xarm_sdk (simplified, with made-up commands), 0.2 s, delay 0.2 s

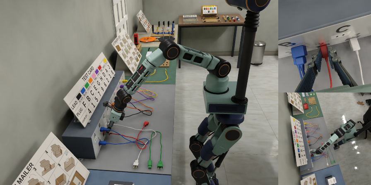R 683 250 57, 45 1 -90, 0 -100 -1, 20. Base. Camera 260 1380 968, 16 -86 -48, -99 -15 -7
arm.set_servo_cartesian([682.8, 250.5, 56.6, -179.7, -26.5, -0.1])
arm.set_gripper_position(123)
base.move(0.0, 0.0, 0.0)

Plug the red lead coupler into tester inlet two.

arm.set_servo_cartesian([671.1, 249.5, 84.8, -179.7, -26.5, -1.2])
arm.set_gripper_position(215)
